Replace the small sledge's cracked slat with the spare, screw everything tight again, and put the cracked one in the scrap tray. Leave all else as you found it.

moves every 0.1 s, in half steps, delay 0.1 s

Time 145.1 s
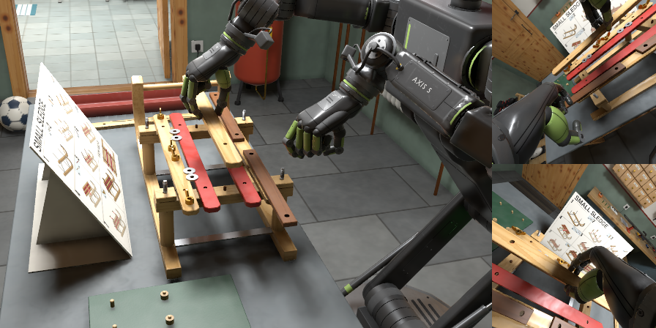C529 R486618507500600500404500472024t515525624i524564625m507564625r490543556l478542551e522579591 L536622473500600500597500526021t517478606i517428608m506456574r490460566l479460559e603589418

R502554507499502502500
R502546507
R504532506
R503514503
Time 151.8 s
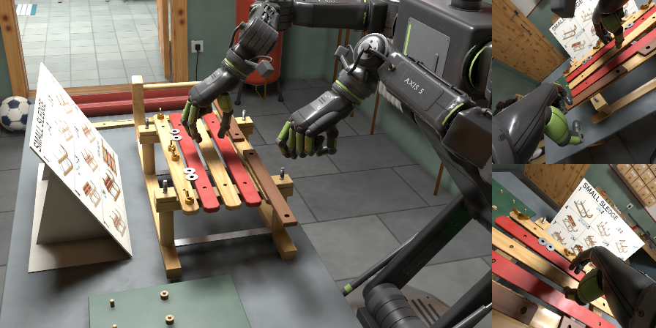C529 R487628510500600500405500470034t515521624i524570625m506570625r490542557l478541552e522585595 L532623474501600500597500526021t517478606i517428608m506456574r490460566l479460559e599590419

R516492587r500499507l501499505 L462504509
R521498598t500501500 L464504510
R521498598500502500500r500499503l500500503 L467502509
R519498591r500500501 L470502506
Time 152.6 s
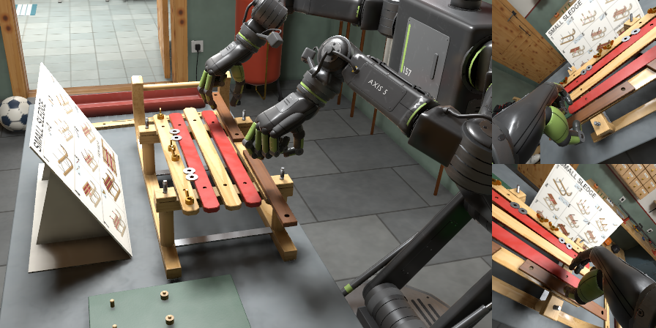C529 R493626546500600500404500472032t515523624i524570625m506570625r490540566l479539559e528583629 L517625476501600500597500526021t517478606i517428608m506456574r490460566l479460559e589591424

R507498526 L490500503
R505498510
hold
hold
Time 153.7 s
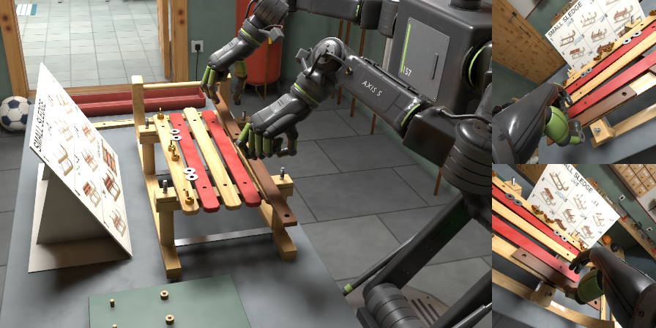C529 R494626552500600500404500472032t515523624i524570625m506570625r490540566l479539559e531584635 L515626477500600500597500526021t517478606i517428608m506456574r490460566l479460559e588592425

Rt499480502i496522502m499481479
Rt500471499i496529498m500475461
Rt500474497i494523496m500484460
Ri495513497m501496477
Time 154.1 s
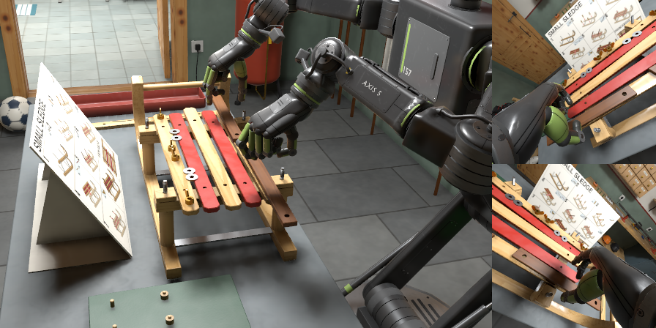C529 R494626552500600500404500472058t515498626i520597626m505545593r490540566l479539559e531584635 L515626477500600500597500526021t517478606i517428608m506456574r490460566l479460559e588592425

Rm501498491
Rm500500495
hold
hold
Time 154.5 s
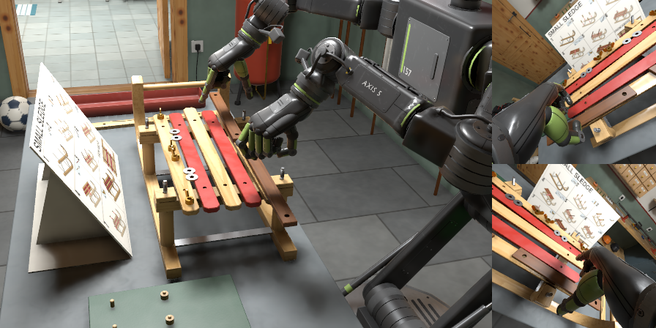C529 R494626552500600500404500472070t515488623i515604624m506543577r490540566l479539559e531584635 L515626477500600500597500526021t517478606i517428608m506456574r490460566l479460559e588592425

hold
R502500501t501504501i500498501 L504500501t500502500i500498500
R501504503t501515501i500488501 L504502501
R501506503t500515500 L503506499
R502506501t500512496i500489496 L501506498
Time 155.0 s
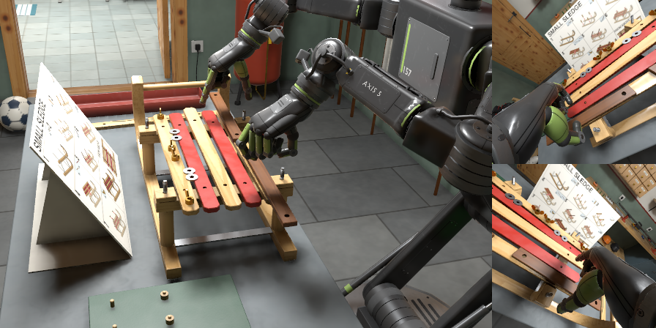C529 R494627552500600500404500472056t516498625i515595626m506544575r490540566l479539559e531584635 L515626477500600500597500526024t517480606i517426608m506456574r490460566l479460559e588592425

R502506501t500510490i500489488 L503506499
R502506501t500511484i500488483 L502508501
R502506501t501510487i501490487 L502508501
R501506503t500503497i500500499 L503506499
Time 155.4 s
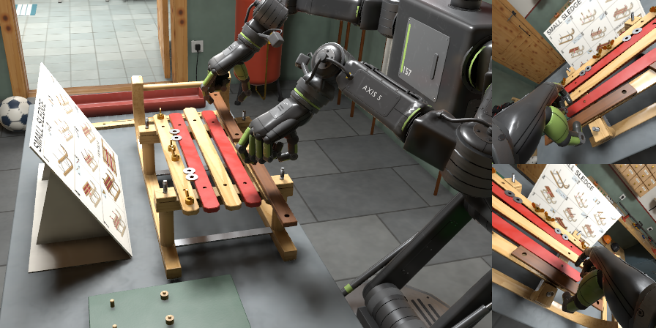C529 R494628552500600500404500472035t516512615i516580614m506544575r490540566l479539559e531585635 L515628476500600500597500526024t517480606i517426608m506456574r490460566l479460559e588593425

R501506503t500506499i500496500m501500498r500500498l500500499 L503504499
R502506501t500503498i500497498m501500500r499500500l500500501 L502504501
R502506501t500501497i500498497r500500501l500500501 L502504501
R502504501t500500498i500499498r500500501 L503504499
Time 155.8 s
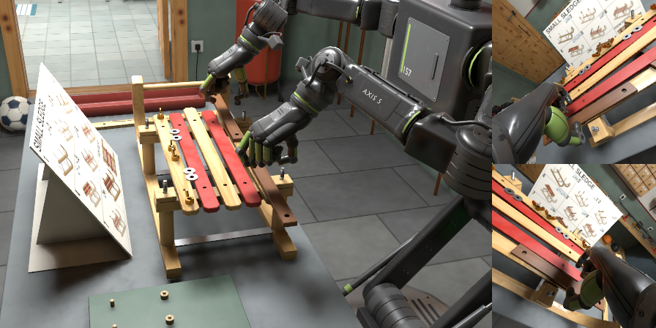C529 R494630552500600500404500472025t516519608i516575609m506544574r490540565l478539559e531586636 L515630476500600500597500526024t517480606i517426608m506456574r490460566l479460559e589594424

R501502503 L503504499
R502502501 L502502501
L502500501
hold
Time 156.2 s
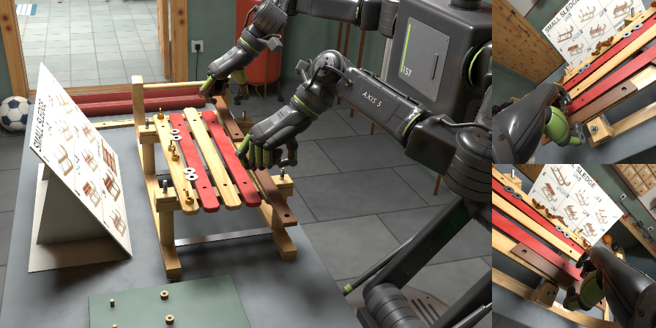C529 R494631552500600500404500472025t516519606i516574607m507544574r490540566l478539560e531587636 L515631476500600500597500526024t517480606i517426608m506456574r490460566l479460559e589595424

hold
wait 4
R486500492t500499500i500501500
R468502482
R454506474
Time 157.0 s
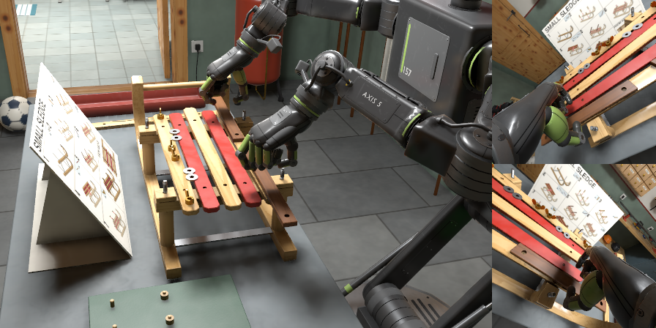C529 R493631552500600500404500472025t516519606i516574607m507544574r490540566l478539560e531587635 L515631476500600500597500526024t517480606i517426608m506456574r490460566l479460559e589595424

R447506471
R449506472e481498459
R456506475 L502498501e501494498
R468512482499502502500
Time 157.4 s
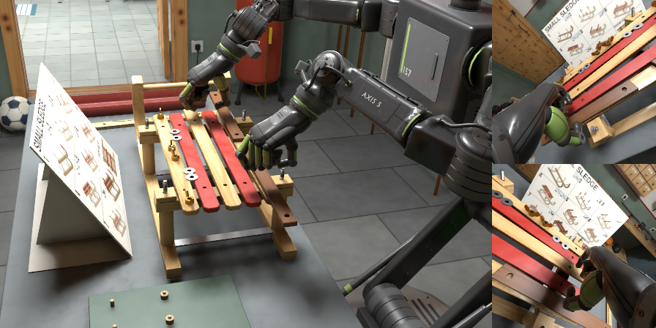C529 R481633545501600500404501472026t516518607i516575607m507544575r490540566l478539560e527587627 L515631476500600500597500526024t517480606i517426608m506456574r490460566l479460559e589595424

R481522488
R491528495
R500524500
R504512501
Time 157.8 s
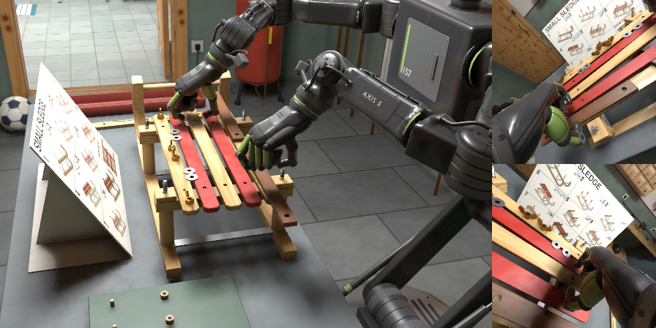C529 R476638542500600500404500473026t516518607i516575607m507544575r490540566l478539560e525589622 L515631476500600500597500526024t517480606i517426608m506456574r490460566l479460559e589594424

R501502503
hold
hold
Rt501505500i501495500
hold
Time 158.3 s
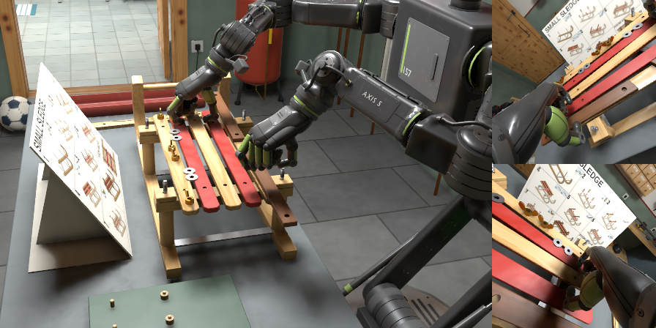C529 R476640542500600500404500473026t516518607i516575607m507544575r490540566l478539560e525590622 L515631476500600500597500526024t517480606i517426608m506456574r490460566l479460559e589594424

Ri500495500
Ri500495501
hold
Rt500503500i500495500
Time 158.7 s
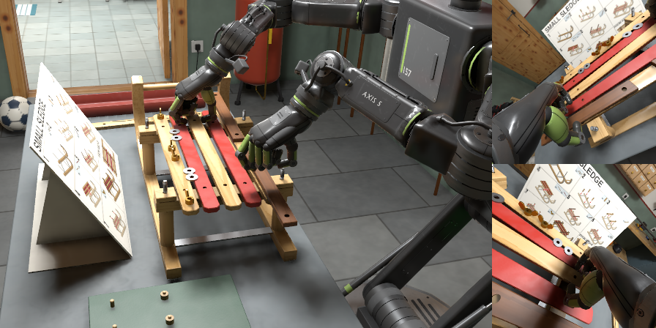C529 R476640542500600500404500473017t517523607i517568608m507544575r490540566l478539560e525590622 L515631476500600500597500526024t517480606i517426608m506456574r490460566l479460559e589594424

Rt500504500i501494500
Rt500500499i500498499
Rt500502499i501497498m500500499r500500499l501500499
Rt500505498i501495497m500500497r500500497l501500497
Rt500506498i501494497
R502496501m500500497r500500497l501500497
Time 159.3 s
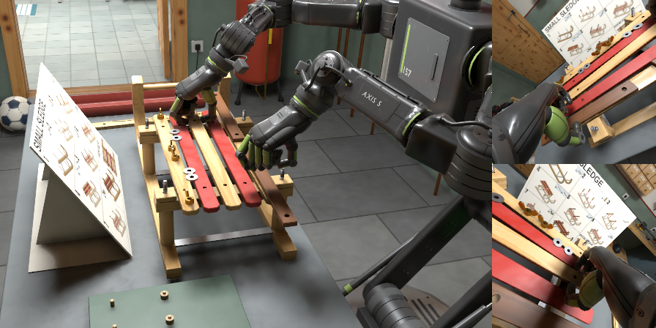C529 R476640542500600500404500473015t517525607i518566608m507544573r490540565l479539559e525590622 L515631476500600500597500526024t517480606i517426608m506456574r490460566l479460559e589594424

R504496501t500504498m500500497r500500497l501501497
R506494502m500500497r500500497
R508496501m500500497r500500497l500500498
R504498500m500500497r500500497l500500498
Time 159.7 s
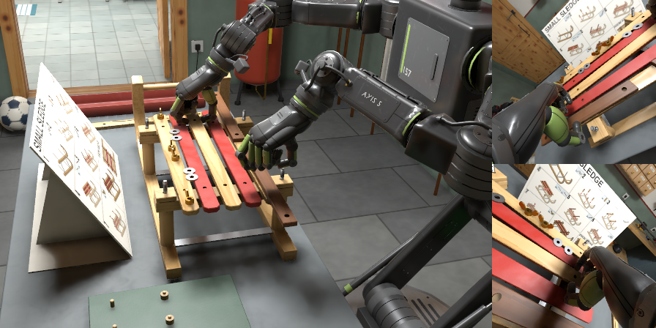C529 R476639542500600500404500473014t517526607i517566608m507544569r490540561l479540555e526590622 L515631476500600500597500526024t517480606i517426608m506456574r490460566l479460559e589594424

R502500501
R503500499m500500497r500501498l500501498
hold
R504500500m500500497r500501498
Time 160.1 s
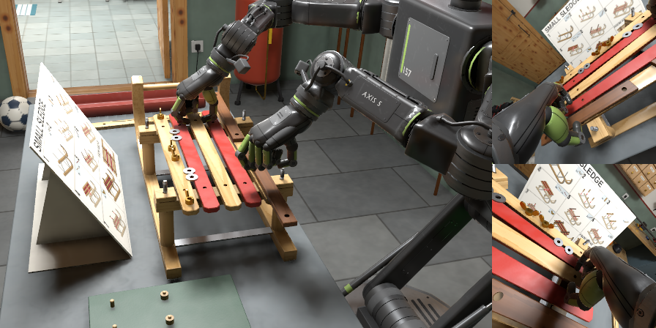C529 R477640542500600500404500473014t517526607i517566608m507544565r490541558l479540552e526590622 L515631476500600500597500526024t517480606i517426608m506456574r490460566l479460559e589594424

R506500502
Rm500501498r499501499l500501499
R501498503
R499498504
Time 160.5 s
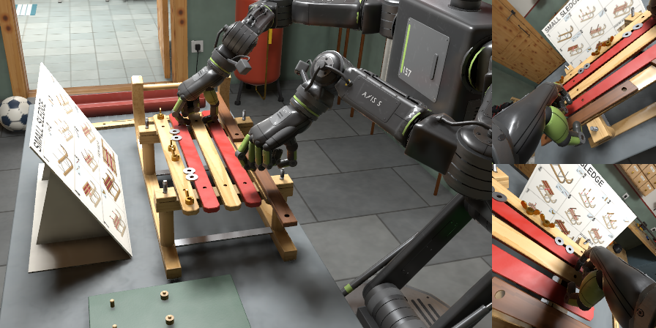C529 R477640542500600500404500473014t517526607i517566608m507544563r490541557l479541551e526591623 L515631476500600500597500526024t517480606i517426608m506456574r490460566l479460559e589594424

Rr500502499
hold
R500500500
hold
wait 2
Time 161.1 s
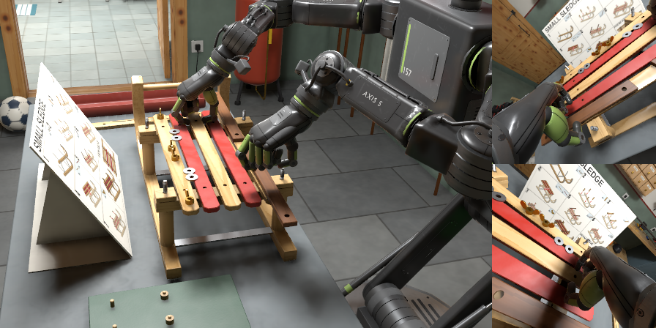C529 R477640542500600500404500473015t517526607i517566608m507545562r490543556l478541551e526591623 L515631476500600500597500526024t517480606i517426608m506456574r490460566l479460559e589594424

Rt500502499i501496499
Rt500501500i500499500
Rt500498500i500502500
hold
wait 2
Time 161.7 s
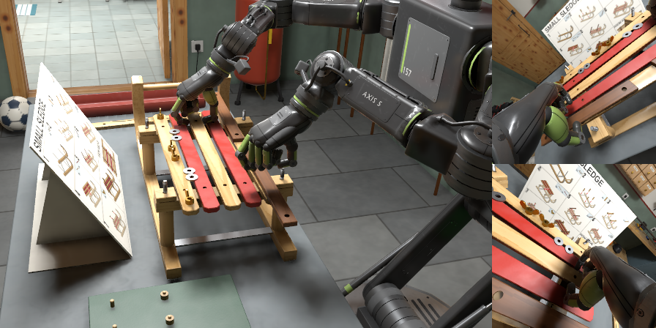C529 R477640542500600500404500473017t517524607i517568608m507545562r490543556l478541551e526591623 L515631476500600500597500526024t517480606i517426608m506456574r490460566l479460559e589594424

R504488500
R504468501 L502496501
R507454503i500502500m500500501 L502494501
R518456509t500501500i500501500m500499505r500499502l501498503 L503496499
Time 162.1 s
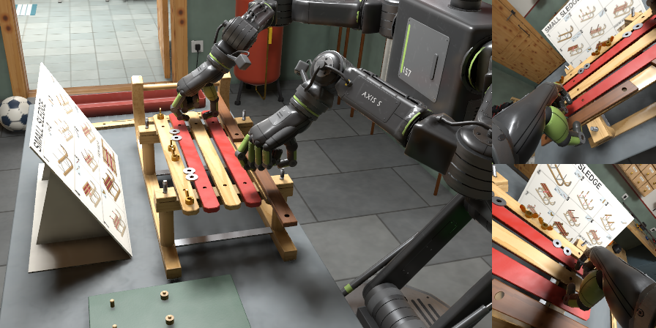C529 R477635542500600500404500473018t517524607i517569608m507545562r490543556l478541551e526588623 L515631476500600500597500526024t517480606i517426608m506456574r490460566l479460559e589594424

R532468518m500499506r500498506l500498505
R549484529m500500506r500499504l500499504 L501498498
R556494532m499500506r500498506l500500502
R554500531m499500505r500499505l501500502e514496535 L501498498
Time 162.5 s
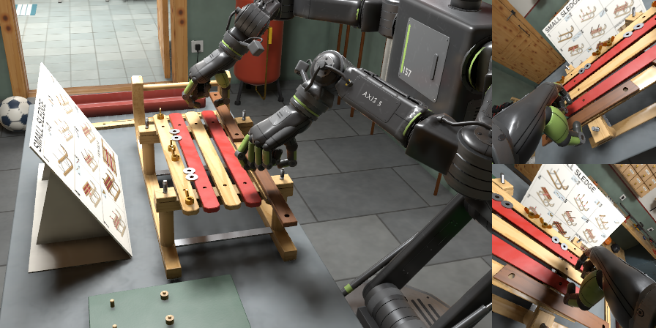C529 R487631548500600500404500473017t517524607i517569608m506544570r490541561l478540555e528587630 L515631475500600500597500526024t517480606i517426608m506456574r490460566l479460559e589594424

R546500526m500499504e515494529 L501500498
R536498518r500500502l500500502
R524500511l500500502 L501500498
hold
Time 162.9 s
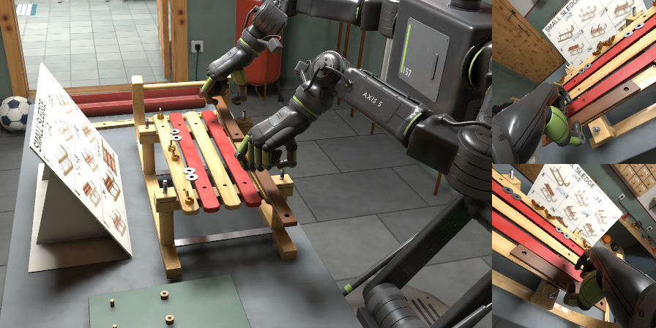C529 R494631552500600500404500473016t517525607i517569608m506543574r490540566l478539558e531586636 L514631475500600500597500526024t517480606i517426608m506456574r490460566l479460559e590594424

R504498501
Rl501500501
hold
R502498501
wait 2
R497520503t499495500i499505500 L505518504500502500500
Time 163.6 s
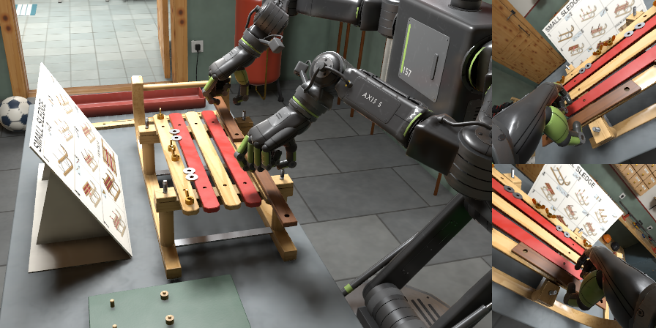C529 R495631552500600500404500473016t517525607i517569608m506543574r490540566l479539559e531586636 L514631475500600500597500526024t517480606i517426608m506456574r490460566l479460559e590594424

R492538505 L509538505
R494542504 L507542505
R499532502 L503534503
R502518501 L502518501
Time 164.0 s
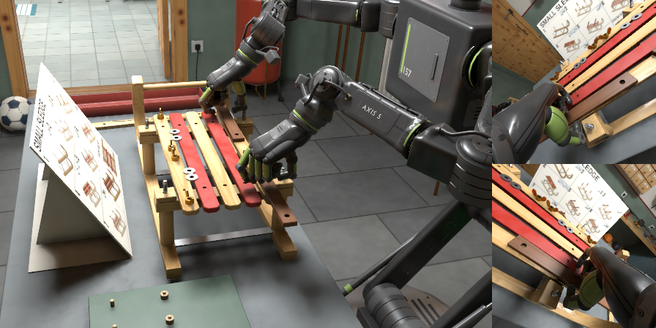C529 R493640553500600500404500473024t517520607i516574608m506543574r490540566l479539559e531591636 L515640476500600500597500525024t517480606i517426608m506456574r490460566l479460559e591598424

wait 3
R502498501 L502498501i500499500
hold
Li499499500
hold
hold
Rt501505500i501495500 Lt500496500i500504500
R502498501
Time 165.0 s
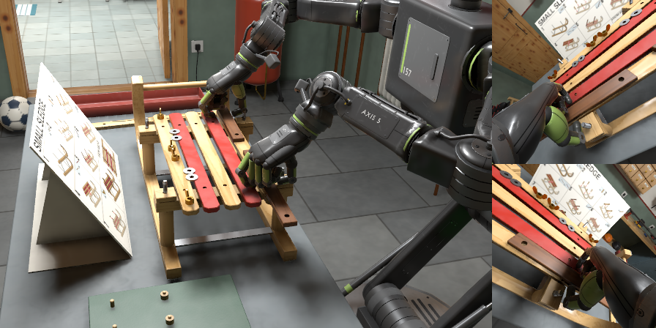C529 R493640553500600500404500473024t517520607i516574608m506543574r490540566l479539559e532591636 L515640476500600500597500525024t517480606i516426607m506456574r490460566l479460559e591598424

Ri500499500 Lt500495500i500505500
Rt500502500i499503500 Li500505500
Rt500502500 Li500505500
Rt499498500i500499500 Lt500498500i500505500
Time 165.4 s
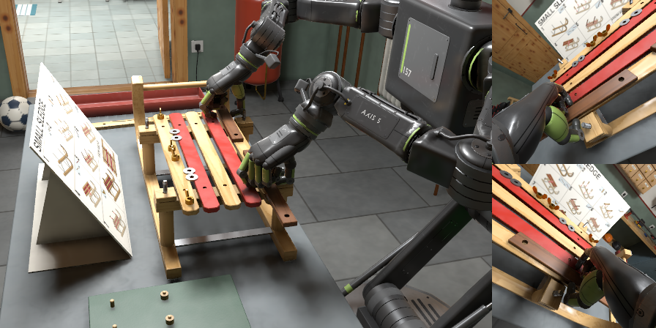C529 R493640553500600500404500473018t517525607i517573608m506543574r490540566l479539559e532591636 L515640476500600500597500525016t517475606i517432608m506456574r490460566l479460559e591598424

Rt500499499i501495499m500500499 Lt501498500i501505500
Rt500503498i501492498m500500497r500500497l500500498 Lt501497500i500501500
Rt501508497i502491497 Lt500499499i500502499
Rt500508498i501493498m500500497r500500497l500500497 Lt500496498i501504498m500500497r500499498l500500499
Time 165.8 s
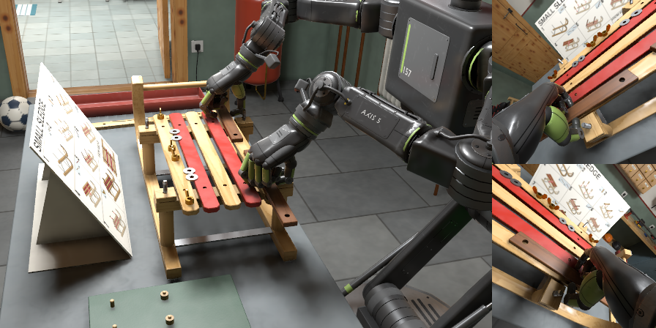C529 R493640553500600500404500473016t517525606i517568607m506543573r490540565l479539559e532591636 L515640476500600500597500525013t517474607i518435608m506456574r490460566l479460559e591598424

Ri501494499m500500497r500500497 L502498501t500493497i501508496r500500497l500500497
Rt501506499m500500497r500500497l501501498 Lm500500497
R502496501t501507498i501493498m500500497r500500497l501501498 L502496501t501492497i502510496m500500497r500500497l501500498
R502494501t501508497i501492497m500500497r500500497l500501498 L502492501m500500497r500500497l501499498
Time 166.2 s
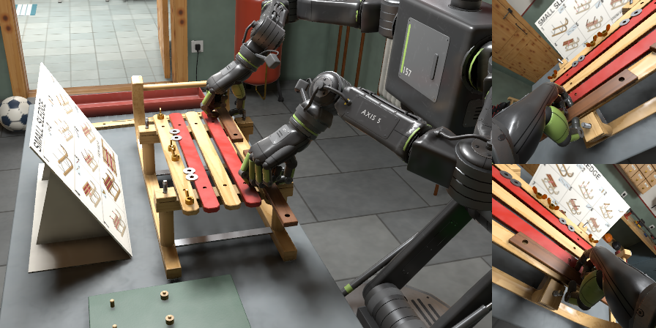C529 R493640553500600500404500473011t517528606i518565607m506543568r490540561l479540555e532591636 L515640476500600500597500525012t517472606i518435608m506456571r490460563l479460556e591598424

R502488501m500500497l500500498 L502488501t500492497m500500497l500500498
R502482501m500500497r500501497l500500498 L502482501m500500497r500500497l500500498
R502470501 L502470501
R502456501500498500500 L502458501m500500497r500499497l500499498
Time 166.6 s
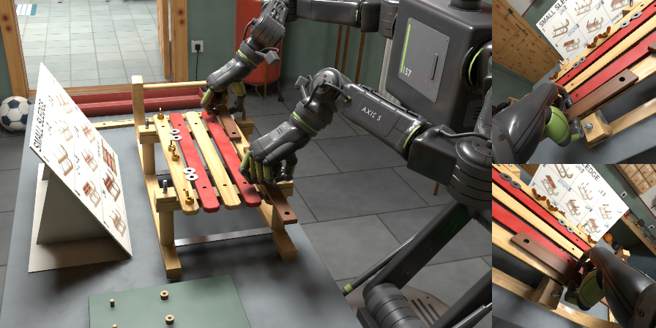C529 R493638553500600500404500473011t518528606i518565607m507543565r490540558l479540553e531590636 L515638476500600500597500525012t518472607i518436608m506456567r491460560l479460554e591597424

R502452501500496500500t500508497m500501499r499501499l500501499e497474501 L502452501500504500500
R501454498500494500500e500474500 L499454502500508500500e498488499
R495464496500484500500 L494464500500516500500m500499498r499499499l500499499e501482498
R492478493500472500500m500501499r500502499 L489478500500526500500
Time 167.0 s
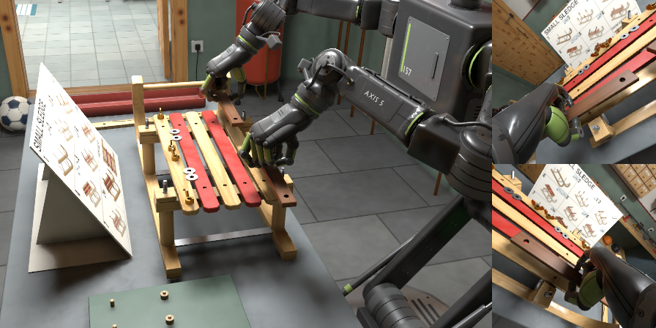C529 R493629553500600500405500470011t518528606i518565607m506544563r490542556l478541552e532585636 L515629476499600500598500522011t517472607i518436608m506456565r491459557l479459552e590594424

R490488492500466500500 L485486501500532500500
R490494492500466500500 L484494502500536500500r500499499l500500499
R489496489498466499500 L485496501500536500500
R489498489498464499500 L487498501500534500500
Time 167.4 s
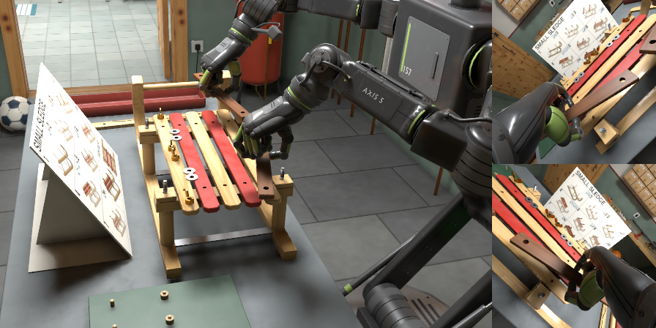C529 R490626551500600500416500446012t517528606i518565607m506545563r490543556l478542551e532585638 L511626476500600500600500495012t517472607i518436608m506455563r490458556l478458551e591592423

R490498492500464500500 L487498501500534500500
R490498492500466500500 L486498503501536503500
R491498490500466500500 L486496503501536503500
R491498490499464502500 L487498501500534500500
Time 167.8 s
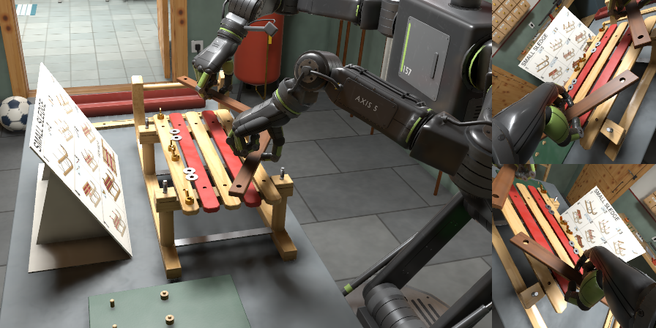C529 R488626549501600500431500428012t517528606i518565607m506545562r490543556l478542551e532586637 L508626476500600500596500472012t517472607i518436608m506455563r490458556l478458551e591593423

R491498490497464501500 L485498501500534500500
R490498492500464500500 L485498501500534500500
R490498492500464500500 L487496501500534500500
R491498490500464500500 L487496501500536500500
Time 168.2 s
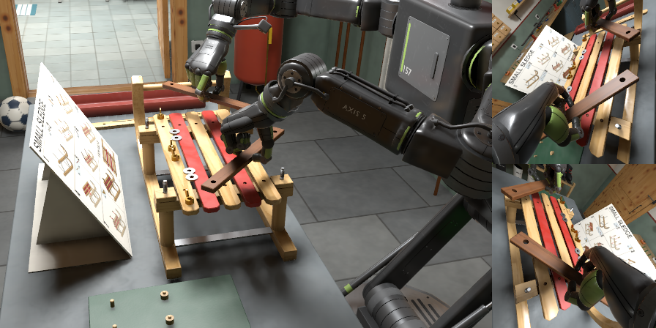C529 R485626546500600500456500410012t517528606i518565607m506545562r490543556l478542551e530588634 L504626476500600500584500445012t517472607i518436608m506455563r490458556l478458551e587594426

R491498490500466500500e485502471 L486498503499536502500
R491498490500466500500e486502469 L487498501499534502500e474498518
R492498493500464500500e484506464 L487498501500534500500
R492498493500464500500e485506462 L485496501500536500500
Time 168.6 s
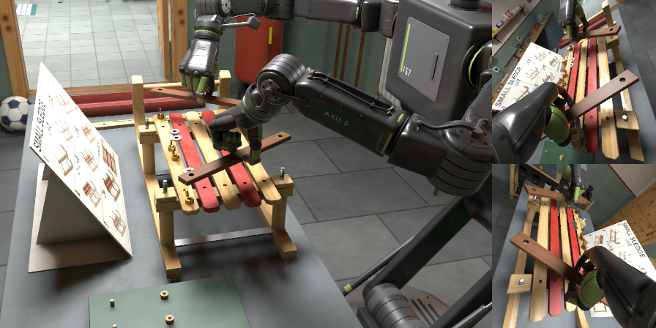C529 R482626544500600500482500402012t517528606i518565607m506545562r490543556l478542551e527589627 L500626476500600500566500425012t517472607i518436608m506455563r490458556l478458551e581594430

R491498490500466500500e484504458 L484498502500536500500
R489498489500466500500e486504454 L487498501500534500500
R491498490500464500500e485500449 L487498501500534500500
R493502491500464500500 L487500501499534502500
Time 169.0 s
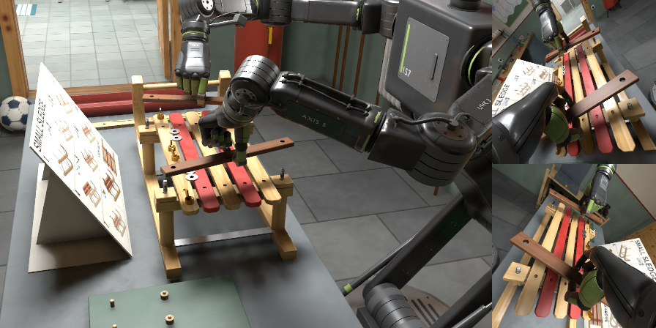C529 R480626542500600500505500400012t517528606i518565607m506545562r490543556l478542551e525590621 L497626477500600500546500411012t517472607i518436608m506455563r490458556l478458551e576594434

R494506493500472500500 L489506502499528502500
R497512497500482500500 L493512502500518500500
R501512498 L499512502500508500500
R502506501499498502500 L504506501
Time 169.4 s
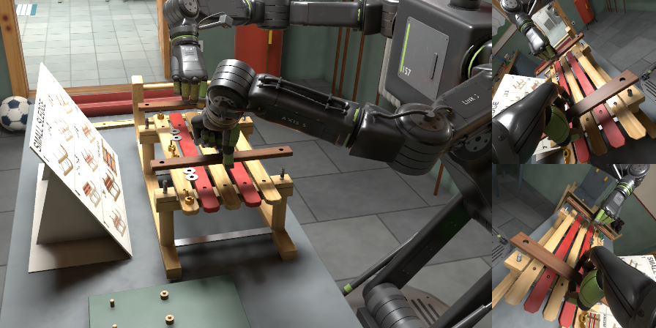C529 R478628540501600500526500404012t517528606i518565607m506545562r490543556l478542551e523590612 L494628477500600500527500404012t517472607i518436608m506455563r490458556l478458551e569594441

hold
hold
hold
hold
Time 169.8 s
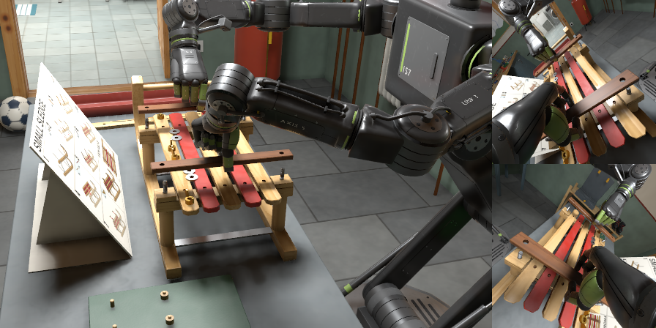C529 R477629540500600500527500404012t517528606i518565607m506545562r490543556l478542551e523591612 L494629477500600500526500403012t517472607i518436608m506455563r490458556l478458551e570594441

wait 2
R500502506500496500500 L506504496
R498508512 L510510491
R498514510500496500500 L509514493500498500500
R500514504 L505516498
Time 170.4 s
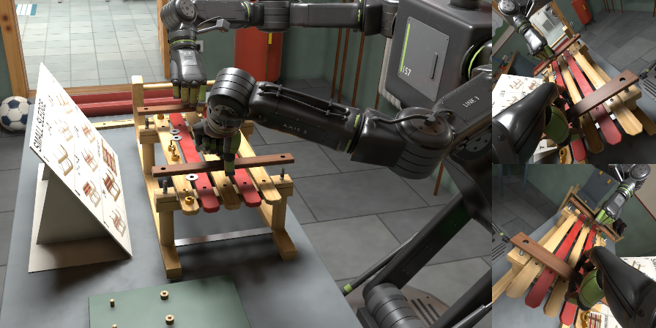C529 R477631542500600500530500405012t517528606i518565607m506545562r490543556l478542551e523592612 L495631475500600500527500404012t517472607i518436608m506455563r490458556l478458551e571596440

R502512501 L502514501
R500510500 L500510500
R503506499 L503504499
R505502498 L505500498
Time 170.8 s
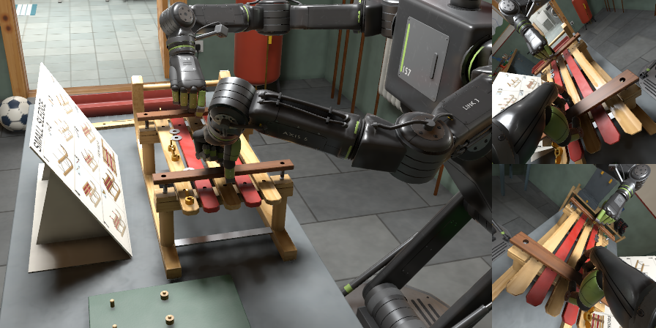C529 R476633542500600500530500405012t517528606i518565607m506545562r490543556l478542551e523593611 L495634475500600500527500404012t517472607i518436608m506455563r490458556l478458551e571597440

R506502500 L507500498
R506500502 L506500502
R504498506 L502498505
R502498505 L502498507
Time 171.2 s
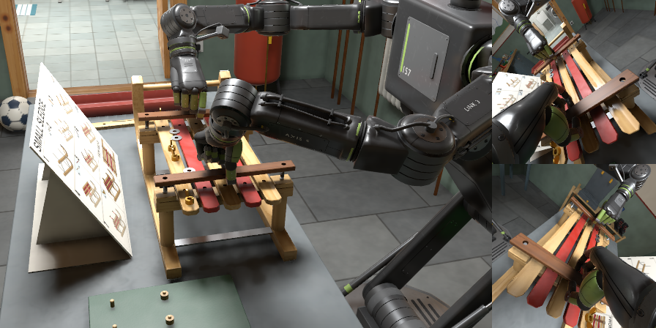C529 R477634542500600500530500405012t517528606i518565607m506545562r490543556l478542551e523594612 L495635475500600500527500404012t517472607i518436608m506455563r490458556l478458551e572598439

R500498504 L500498504
R499498502 L499500502
R498500499 L498500499
R501500498
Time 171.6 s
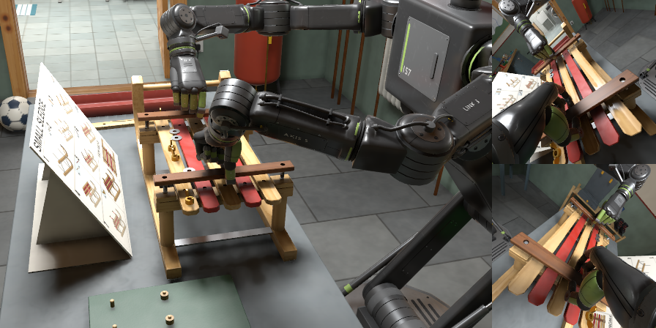C529 R476634542500600500530500405012t518528606i518565607m506545562r490543556l478542551e523594612 L495635476500600500527500404012t518472607i518436608m506455563r490458556l478458551e571598440

L503498499
R504498500 L504498500
hold
hold
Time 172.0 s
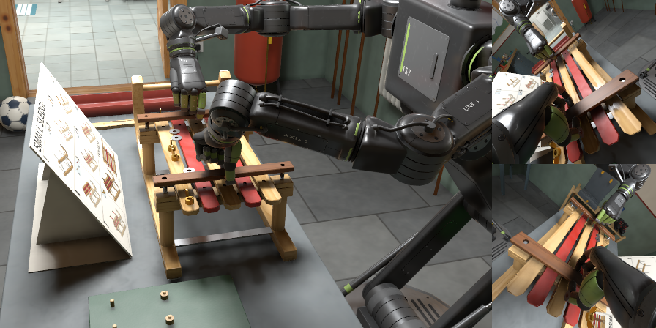C529 R477635542500600500530500405012t517528606i518565607m506545562r490543556l478542551e523594612 L495635475500600500527500404012t517472607i518436608m506455563r490458556l478458551e571598440

R502500501 L502500501
R502502501 L502502501
R503502499 L503504497
R506502496 L504502495
R505502498 L505502498
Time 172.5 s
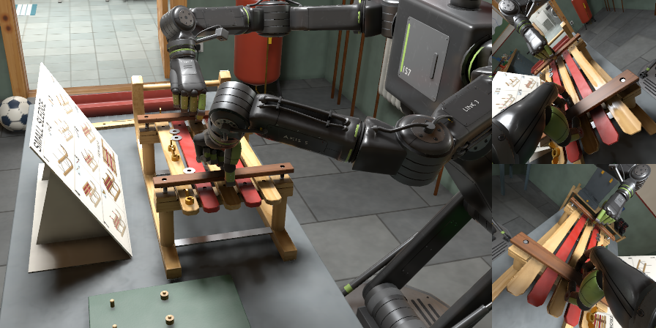C529 R477635542500600500530500405012t518528606i518565607m506545562r490543556l478542551e523594612 L495636475500600500527500404012t517472607i518436608m506455563r490458556l478458551e571598440

R506502500 L504502500
R503502503 L503502503
R502502505 L502502507
R500502506 L502502507
